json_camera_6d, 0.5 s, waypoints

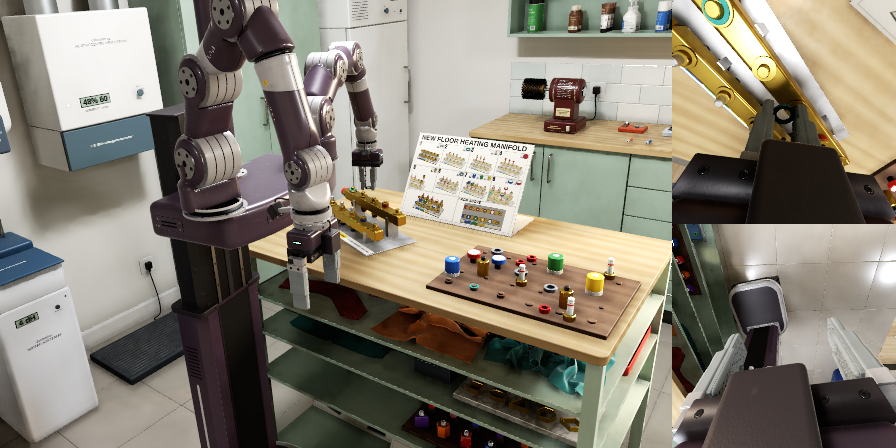R -34 114 1047, 6 93 37, -49 35 -80, 94. L 109 -128 1972, 6 93 37, 95 6 -31, 24. Base. Camera 759, -6 -93 -37
{"right": {"position": [-0.034, 0.114, 1.047], "rotation": [0.869, 0.135, -0.475, -0.491, 0.349, -0.798], "gripper": 0.094}, "left": {"position": [0.109, -0.128, 1.972], "rotation": [0.309, -0.369, 0.877, 0.949, 0.058, -0.310], "gripper": 0.024}, "base": [0.000, 0.000, 0.000]}

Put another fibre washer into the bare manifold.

{"right": {"position": [-0.034, 0.114, 1.048], "rotation": [0.869, 0.134, -0.476, -0.491, 0.349, -0.798], "gripper": 0.094}, "left": {"position": [0.094, -0.124, 2.019], "rotation": [0.283, -0.379, 0.881, 0.957, 0.055, -0.284], "gripper": 0.000}, "base": [0.000, 0.000, 0.000]}
